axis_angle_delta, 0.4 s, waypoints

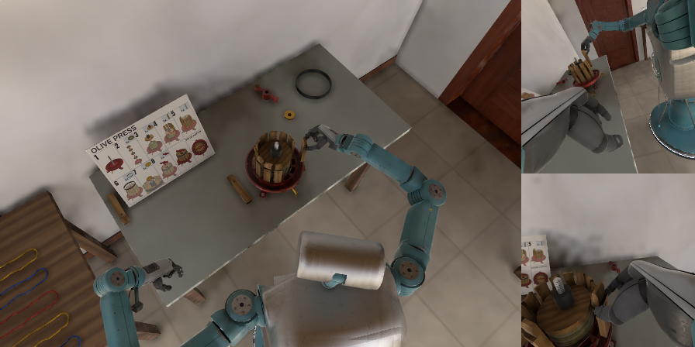R 662 -98 960, 6 67 -74, 100 -8 1, 13, tips 15 27 124, 15 66 125, 7 45 63. L 261 441 945, -26 -22 -94, -64 77 0, 20, tips 15 -23 124, 15 -72 126, 6 -43 74. Base. Camera 33 221 2107, 42 -10 -90, -20 -98 1

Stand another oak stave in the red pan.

right position: 0.8 2.6 -1.7; rotation: 0.22 -0.47 -0.86 0.9; gripper: 0.0; thumb: 0.1 0.9 -0.2; index: 0.1 -1.0 -0.3; middle: 0.0 0.0 0.1
left position: 0.0 0.0 0.0; rotation: -0.69 -0.44 0.57 0.1; gripper: 2.0; thumb: 0.0 0.0 0.0; index: 0.0 0.0 0.0; middle: 0.0 0.0 0.0
base: 0.0 0.0 0.0
